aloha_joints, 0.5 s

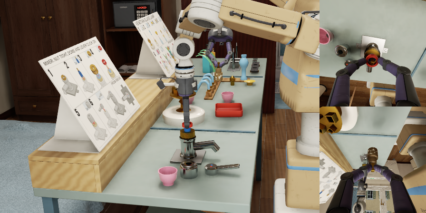R joints 128 52 -118 123 -43 29 -7, 339 -164 242, 0 58 -82, -100 0 0, 1, tips 0 -9 145, 0 9 146. L joints 111 12 -115 94 -67 18 -87, 405 143 123, 0 -1 -100, 20 -98 1, 26, tips 0 20 145, 0 -23 146. Torso joints 538. Base. Camera 150 1428 589, 24 -92 -30, -97 -24 -5
[1.934, 0.214, -2.015, 1.636, -1.171, 0.317, -1.527, 0.21, 0.000, 0.020, 0.145, 0.000, -0.023, 0.146, 2.234, 0.915, -2.056, 2.151, -0.748, 0.501, -0.120, 0.01, 0.000, -0.009, 0.145, 0.000, 0.009, 0.146, 0.538, 0.000, 0.000, 0.000]

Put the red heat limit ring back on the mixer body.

[1.911, 0.211, -2.024, 1.631, -1.158, 0.296, -1.528, 0.09, 0.000, 0.007, 0.141, 0.000, -0.003, 0.139, 2.234, 0.915, -2.056, 2.151, -0.749, 0.502, -0.120, 0.00, 0.000, 0.021, 0.126, 0.000, -0.036, 0.107, 0.538, 0.000, 0.000, 0.000]
